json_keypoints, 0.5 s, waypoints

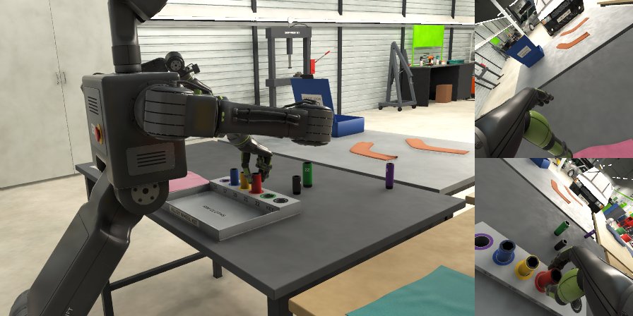R 385 49 83, -1 0 -100, 99 13 -1, 23, tips 15 28 124, 24 66 125, 7 66 125, -10 43 56, -22 41 51. L 413 473 246, 1 0 -100, -97 -24 -1, 96, tips 15 12 123, 21 -106 124, 4 -106 125, -13 -107 122, -28 -104 102. Base. Camera -224 -995 439, 45 86 -23, 88 -48 -5
{"right": {"points": [386.9, 49.7, 202.9, 364.0, 46.6, 83.1, 407.0, 52.3, 82.6], "thumb": [15.0, 27.8, 123.7], "index": [23.7, 65.9, 125.2], "middle": [6.7, 66.5, 124.9], "ring": [-10.0, 43.1, 55.6], "little": [-21.7, 41.4, 50.7]}, "left": {"points": [411.7, 473.3, 366.2, 356.6, 459.4, 245.6, 469.2, 487.2, 246.8], "thumb": [15.1, 12.0, 123.1], "index": [21.1, -105.7, 124.2], "middle": [4.0, -106.2, 125.3], "ring": [-12.5, -106.9, 121.6], "little": [-28.1, -104.4, 102.2]}, "base": [0.0, 0.0, 0.000]}

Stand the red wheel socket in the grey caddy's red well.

{"right": {"points": [386.3, 49.7, 196.3, 371.0, 47.6, 76.5, 399.0, 51.4, 76.2], "thumb": [18.0, 46.7, 117.7], "index": [22.3, 56.3, 122.4], "middle": [5.7, 56.3, 120.8], "ring": [-10.1, 43.4, 55.4], "little": [-21.1, 40.6, 51.4]}, "left": {"points": [411.5, 473.2, 366.3, 356.4, 459.4, 245.7, 469.0, 487.2, 246.9]}}
